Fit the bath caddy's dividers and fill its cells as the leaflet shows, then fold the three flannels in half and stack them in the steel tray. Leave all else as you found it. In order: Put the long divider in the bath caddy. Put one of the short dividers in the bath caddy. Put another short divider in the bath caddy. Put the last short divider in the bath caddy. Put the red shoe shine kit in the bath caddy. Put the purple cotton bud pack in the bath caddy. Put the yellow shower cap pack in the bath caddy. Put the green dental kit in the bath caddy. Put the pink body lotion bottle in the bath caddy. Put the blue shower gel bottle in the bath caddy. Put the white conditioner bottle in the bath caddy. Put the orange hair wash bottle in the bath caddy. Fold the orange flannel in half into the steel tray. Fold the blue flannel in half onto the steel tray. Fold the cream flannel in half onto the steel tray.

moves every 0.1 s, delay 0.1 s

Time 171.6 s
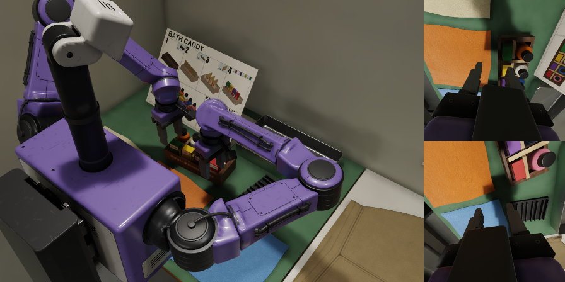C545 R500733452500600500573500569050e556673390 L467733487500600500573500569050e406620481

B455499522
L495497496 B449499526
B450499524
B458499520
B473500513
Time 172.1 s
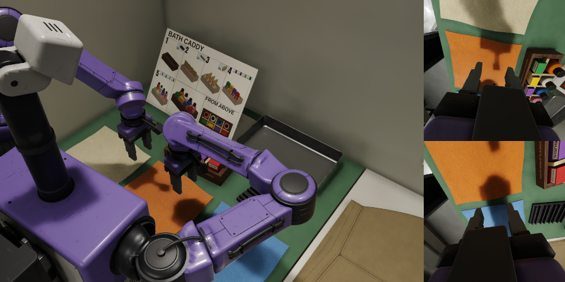C545 R478733438501600500567499574050e541673382 L443733469501600500567499574050e385620461

hold
L503502503
hold
hold
hold
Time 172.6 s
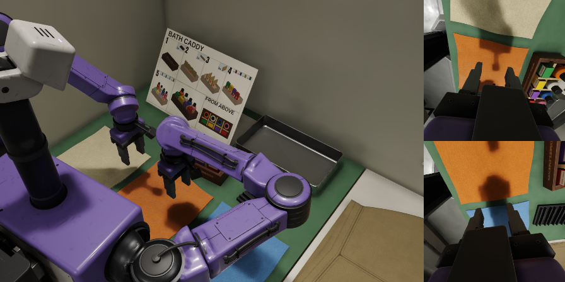C545 R476733436500600500566500575050e537673379 L440733467500600500566500575050e379620455

hold
hold
hold
R500509500 L500509500
R499517499 L499517499
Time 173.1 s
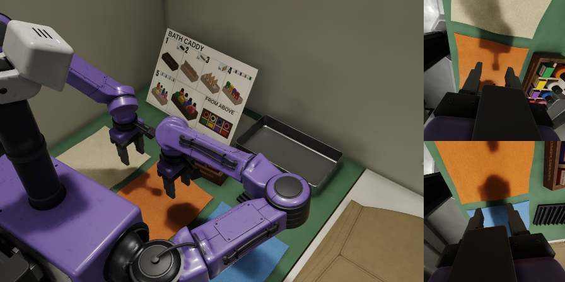C545 R475733436500600500566500575050e537673379 L440733467500600500566500575050e379620455

R499529499 L499529499
R499537499 L500537500
R499542499e499527501 L500542500e528517511
R499542499e499529500 L499542499500501500500e529518510
R499538499e498526499 L499538499500501500500e527517508
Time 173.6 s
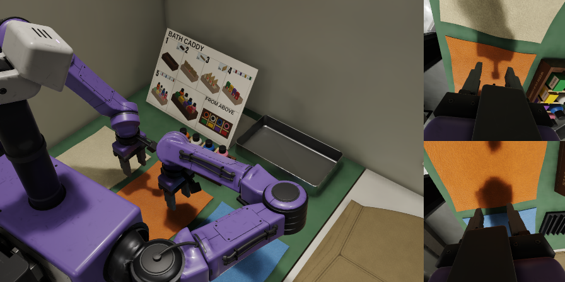C545 R475748435500600500566500575050e537680380 L439748467500600500566500575050e387626459

R499534499e498522499 L499533499
R499528499 L499528500500500500500
R500524499500501500500 L499523500
R500517500 L500518500
R500513500 L500512500
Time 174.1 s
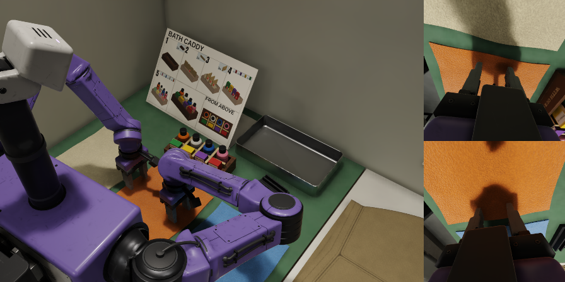C545 R475762435500600499566500575050e536690380 L439762466500600500566501575050e398633463

L500506499
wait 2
L500500500
R500500500
hold
R500501500 L500501500
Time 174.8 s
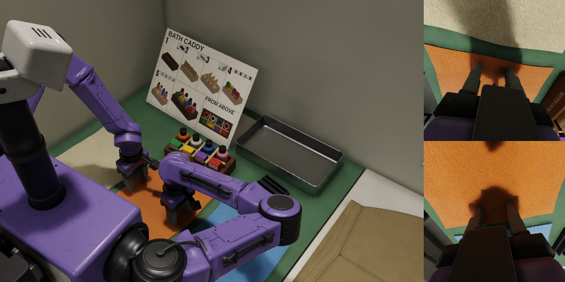C545 R475765435500600500566500575050e535691380 L439765466500600500566500575050e400635463

R500502500 L500502500
R500503500 L500503500
R500503500 L500503500
R500503499 L500503500
R500503500
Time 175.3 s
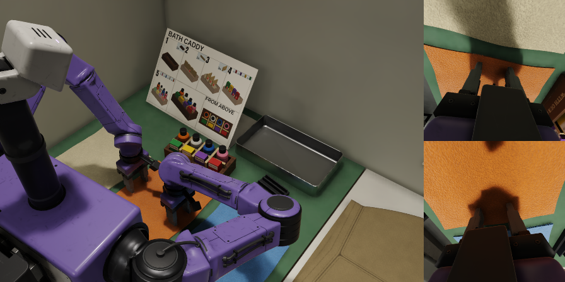C545 R475766435500600500566500575050e535691380 L439766466500600500566500575050e401636463

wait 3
L500503500
hold
R500503500500500500495 L500502500500500500495
hold
hold
R500502500
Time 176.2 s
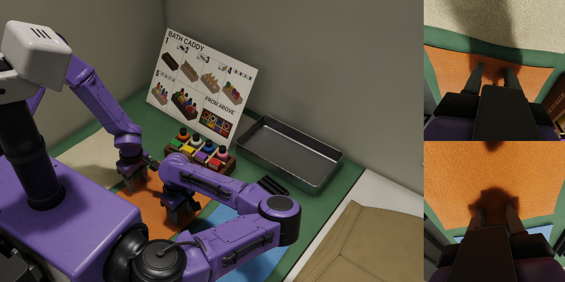C545 R475766435500600500566500575046e535692380 L439766466500600500566500575046e401636463

R500502500500500500494 L500503500499500500494
R500503500
hold
L500502500500500500500
R500502500500500500494 L500502501500500500494
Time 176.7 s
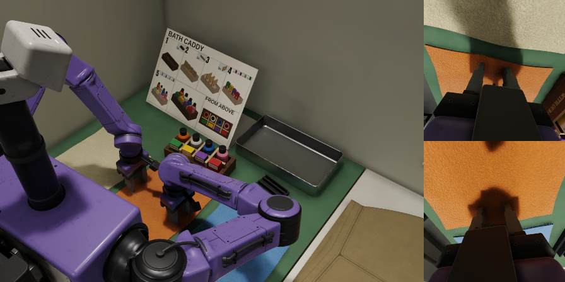C545 R475766435500600500566500575041e535692380 L439766466500600500566500575041e401636464

L500503501
R500503500
hold
R500503500499500500494 L500503501500500500494
hold
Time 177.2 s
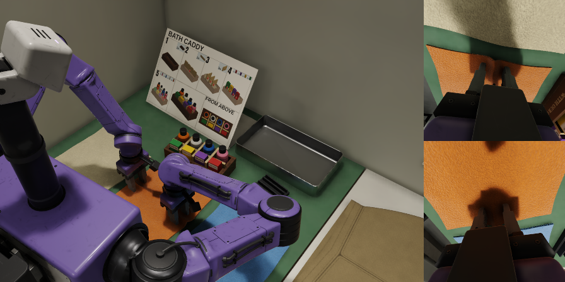C545 R474766435500600500566500575030e535692380 L439766466500600500566500575031e401636463

hold
hold
R501503500500500500494 L500502500500500500494
hold
L500503500
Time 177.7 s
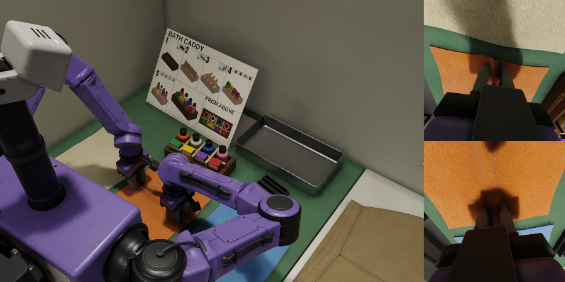C545 R474766435500600500566500575026e535691380 L439766466500600500566500575026e401636463

hold
R501503500500500500494 L500503501500500500494
hold
hold
hold
R501503500500500500494 L500503501499500500494
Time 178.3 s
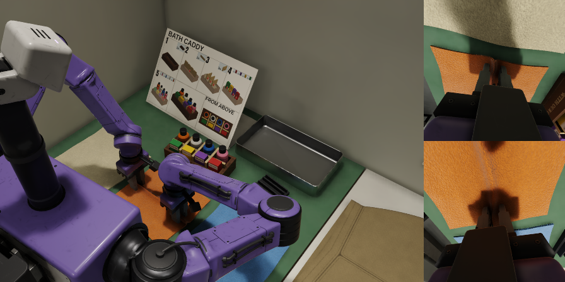C545 R474766435500600500566500575021e535691380 L439766466500600500566500575021e401636463

hold
hold
hold
R501503500499500500494 L500503500500500501494
hold
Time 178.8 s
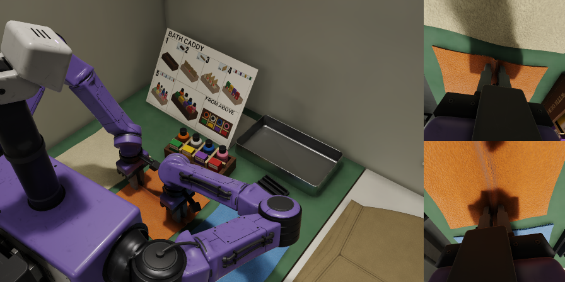C545 R474766435500600501566500575016e535692380 L439766466500600500566500575016e400636464

hold
hold
R501504500500500500496 L500502500500500500496
R501503500500500500504
L500503501
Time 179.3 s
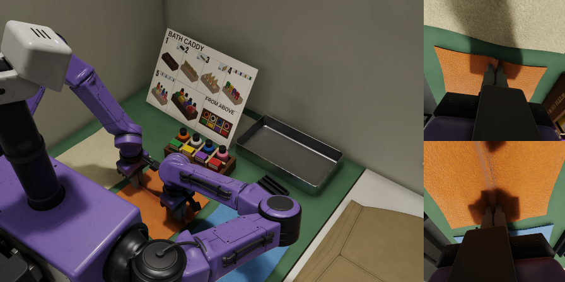C545 R474766435500600500566500575007e535692380 L439766466500600500566500575007e401636463

hold
R501503500500500500490
hold
hold
hold
hold
hold
hold
hold
hold
hold
hold
hold
hold
hold
hold
hold
hold
hold
hold
hold
hold
hold
hold
hold
hold
L500502501
hold
L500503501
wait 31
R501502500 L500500501
R501499500 L500498501
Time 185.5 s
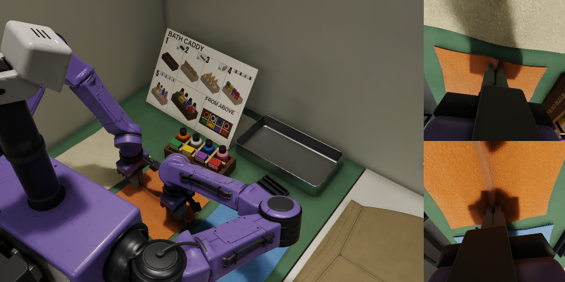C545 R474766435500600501566500575005e536692380 L439766466500600500566500575007e401636464

R501497500 L500496501
R501494500 L500494500
R500492500 L500491500
R500490500 L500490499
R500488500 L500488499
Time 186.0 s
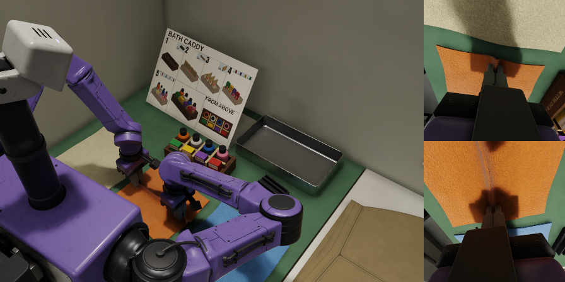C545 R475764435500600500566500575004e536690380 L439764466500600500566500575007e399635463

R500487500 L500488500
R500487500499500500500 L500487501
R500487500e500495501 L500487500
R499488500 L500488500
R500490500 L500490500
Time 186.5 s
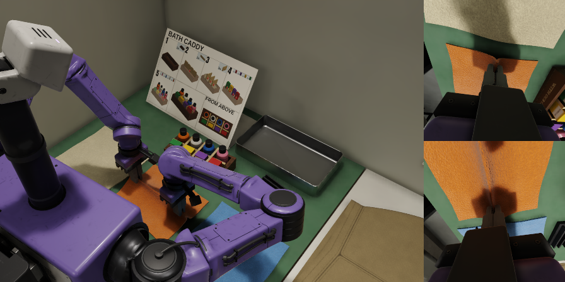C545 R475758435500600500566500575004e536686380 L439758466500600500566500575007e395632462

R500494500 L500494500
hold
hold
hold
R500499500500500500504 L499499500500500500497
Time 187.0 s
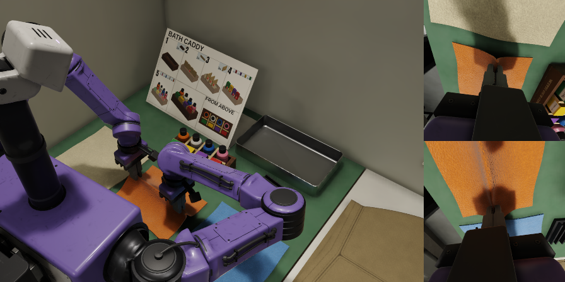C545 R475755435500600500566500575004e536685380 L439755466500600500566500575007e393630462

R500497500 L499497500
R500495500 L499495500
R500494500 L500494500
R500493500 L500493500
R500492500 L500492500500500500504
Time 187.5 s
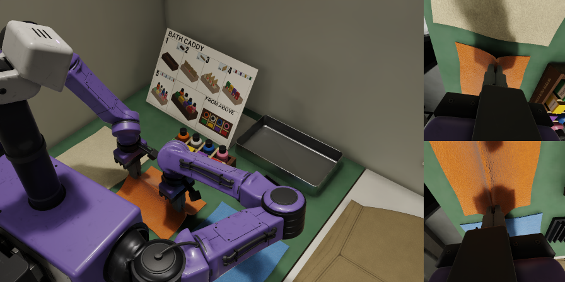C545 R475754435500600500566500575005e537684380 L439753466500600500566500575005e392630462

R500492499 L500492500
R500492499 L500492500e497495496
hold
R500497500
hold
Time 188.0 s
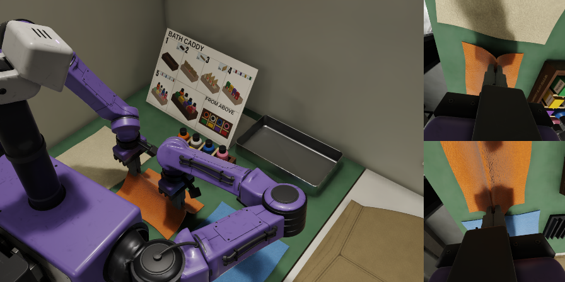C545 R475750435500600500566500575005e537682380 L439750466500600500566500575005e390628460

L500500500
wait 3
R500494500 L500494500
R500488500e501495499 L500487500
R500479500e501491499 L500479500
R500475499e501487499 L499474499e491493495
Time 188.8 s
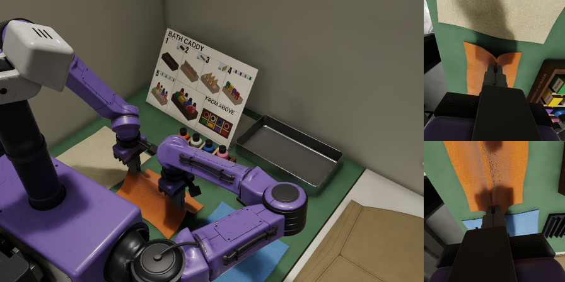C545 R475748435500600500566500575005e537681380 L439748466500600500567500575005e388627460

R500471500e501483499 L500471499e482488491
R500471500e500481499 L500470500
R500471500e501483498 L500471500
R500470500e499483499 L500470500
R500470500e499484499 L500471500
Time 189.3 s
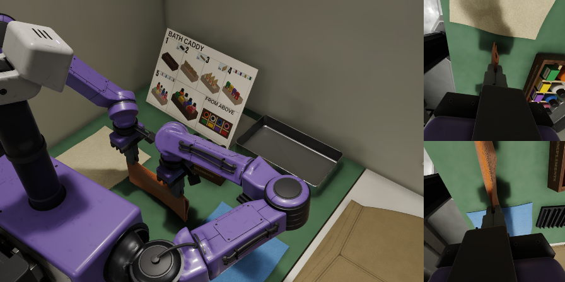C545 R475736435500600500566500575005e537674379 L439735466500600500566500575005e380621456

R500471500 L500471500
R500470500 L500470500
R500471500 L500471500
R500470500 L500471500
R500471500e497484498 L500472500
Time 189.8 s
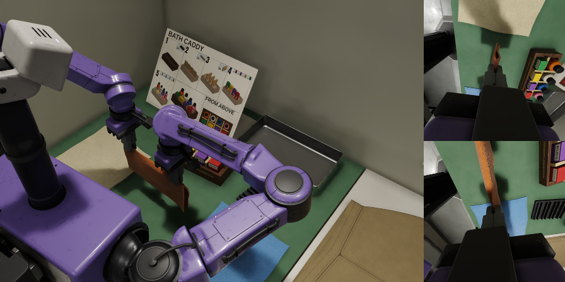C545 R475722435500600500566500575005e537665378 L439722466500600500567500575005e372618452

R500476500e498488498 L500476500
R500483500e498492499 L500483500
R500491500 L500491500
R500496500 L500496500
hold
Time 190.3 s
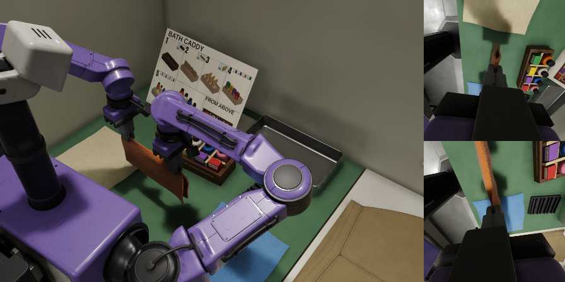C545 R475712435500600500566500575005e536660377 L439712466500600500567500575005e368616449

hold
hold
hold
hold
hold
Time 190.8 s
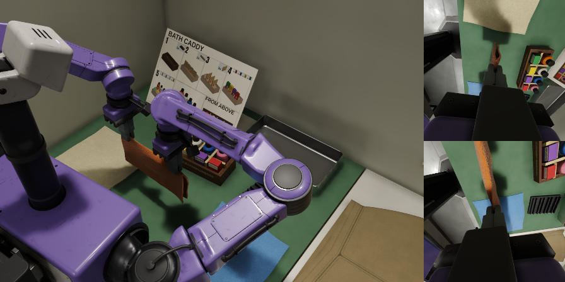C545 R475712435500600500566500575005e536659377 L439712466500600500566500575005e368616449

hold
B503500496
B514500484
B530499466
R503502503 B544498447
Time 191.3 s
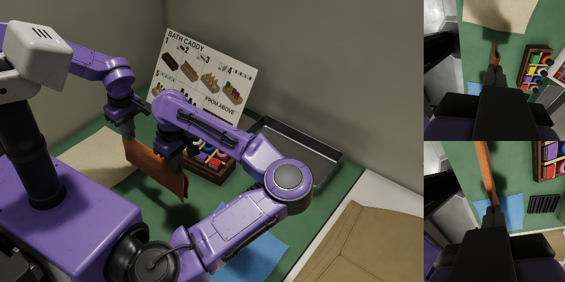C545 R476711435500600500567500575005e537660378 L441711467500600500567500574005e370616451

R506503504 L506503504 B552497437
R505502501 B553496436
B548496442
B537497456
B521498475
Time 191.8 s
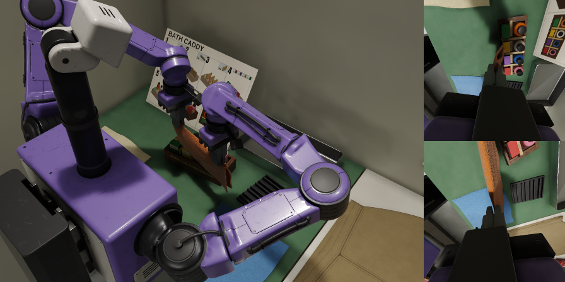C545 R507712443499600499580501560005e554660373 L478712481499600499580501560005e404616478

L496498499
R495498499 L495498499
hold
hold
hold
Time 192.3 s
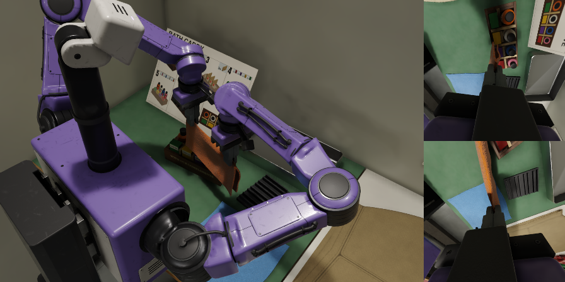C545 R511712442500600500583500556005e557659371 L485711481500600500583500556005e412616483

hold
hold
hold
hold
hold
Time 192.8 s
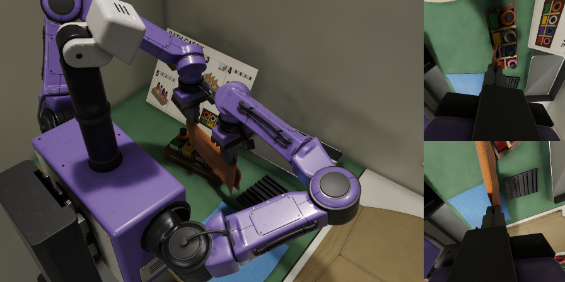C545 R512712442500600500582500557005e557659372 L485712482500600500583500556005e412616483

hold
B500500500
hold
hold
hold
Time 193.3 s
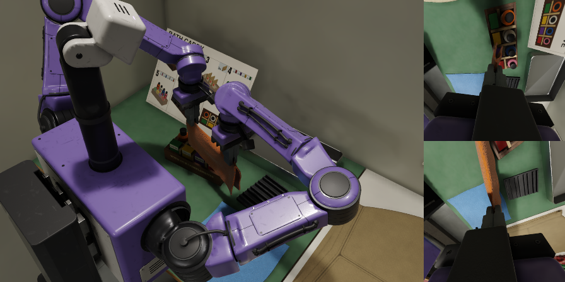C545 R512712442500600500582500557005e557659372 L485712482500600500583500556005e412616483

hold
hold
hold
hold
hold
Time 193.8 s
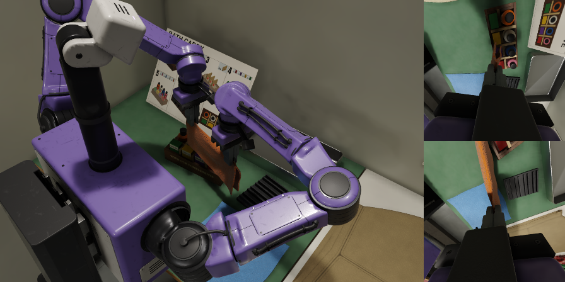C545 R512712442500600500582500557005e557659372 L485712482500600500583500556005e412616483

hold
hold
hold
hold
hold
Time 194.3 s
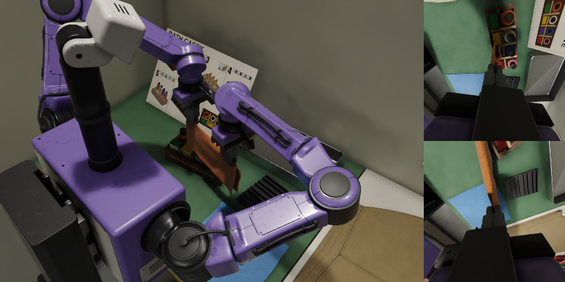C545 R512712442500600500582500557005e557659372 L485712482500600500583500556005e412616483

hold
hold
hold
hold
hold
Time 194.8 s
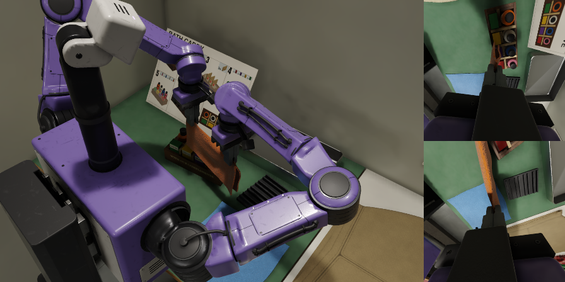C545 R512712442500600500582500557005e557659372 L485712482500600500583500556005e412616483

hold
hold
hold
hold
hold
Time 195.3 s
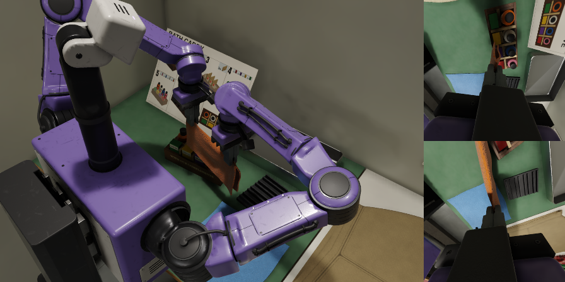C545 R512712442500600500582500557005e557659372 L485712482500600500583500556005e412616483

hold
hold
hold
hold
hold
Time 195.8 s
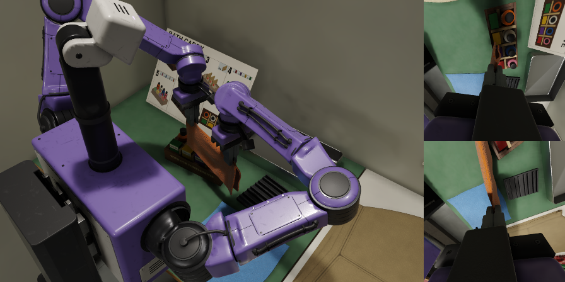C545 R512712442500600500582500557005e557659372 L485712482500600500583500556005e412616483

hold
hold
hold
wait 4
R505500501 L504500501
R511500503501499499500 L509500502501499499500
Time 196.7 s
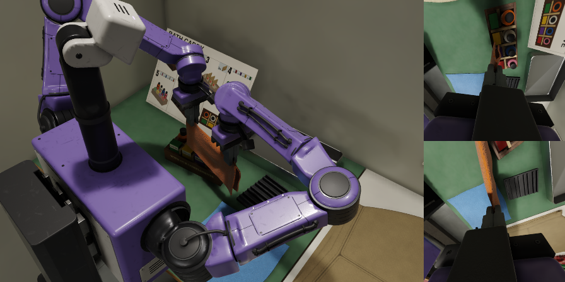C545 R512712442500600500582500557005e557659372 L485712482500600500583500556005e412616483

R520500506502497498500 L516500504502497498500
R528500509502496497500 L523500505503496497500
R536500512503496496500e504510494 L529500506503495496500
R542500514503495495500e505513493 L534500508503495495500
R545500515504494495500 L537500509504494494500
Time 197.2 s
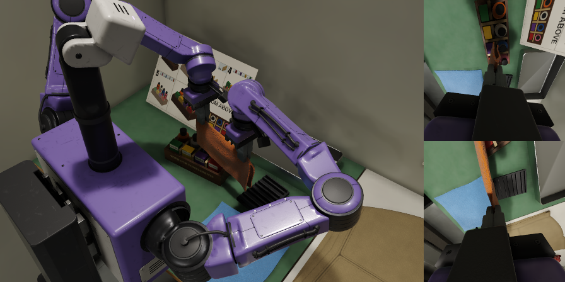C545 R523712446503600503579496561005e558661369 L495712484503600503579496561005e418617482

R546500515504494494500 L538500509504494494500
R545500515505494495500 L538500508505494495500e527504492
R545499515505494495500 L537500509505494495500e528505491
R544500517505494495500 L537500511505494495500e527506491
R544501519505495494500 L537500513505494494500e526508494
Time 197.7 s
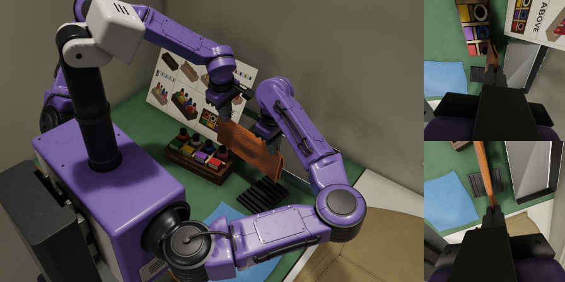C545 R545712453510599510572486568005e560667367 L512712488510599510573486567005e431619480

R542502522506495494500 L537502517505495494500e525509495
R540503525506496494500 L536503520506496494500
R538504528507496494500e499514510 L534504523506496494500
R537505530507497493500e497513515 L533505526507497494500
R535505532507497493500e496514516 L532506529507497493500
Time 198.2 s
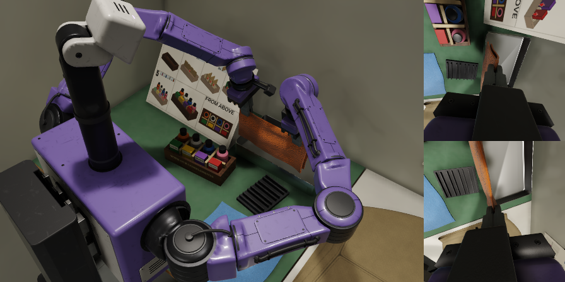C545 R564713463517597519566475571005e560672370 L529713496517597519566475571005e443624477

R533506533507498493500e495514517 L531506531507498493500
R532505534508498493500 L531505532507498493500
R532507534508498493500 L530506531508498494500
R532506534508498494500 L530507531508498494500
R531507533507498494500 L530507531507499494500
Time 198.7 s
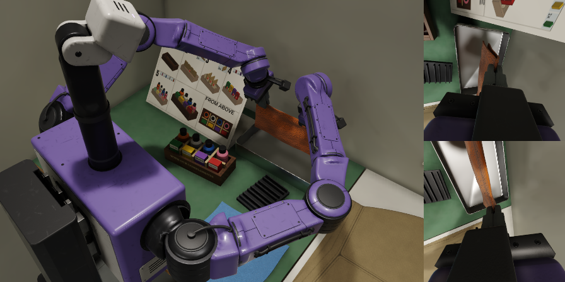C545 R580717478525592529561462570005e557678379 L544716509525592529560461570005e453632478

R527510529506498495500 L526511528506499495500
R521514524505499496500e490513519 L520515524505499496500
R515516518e491511516 L514517517
R509515513e492509512 L510515512
R506511509e494504508 L506512508
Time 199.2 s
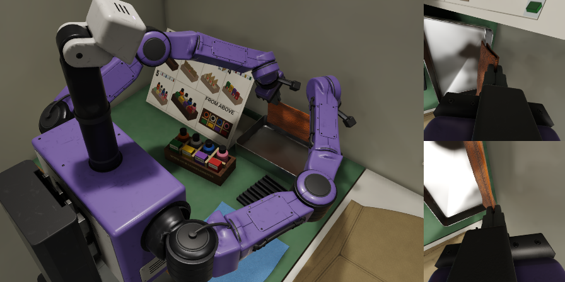C545 R591723489529589535557454568005e553681388 L554723519530589536557454568005e461644480

R503508506e496504505 L503509506e506509499
R501504503 Le504503499
hold
hold
hold
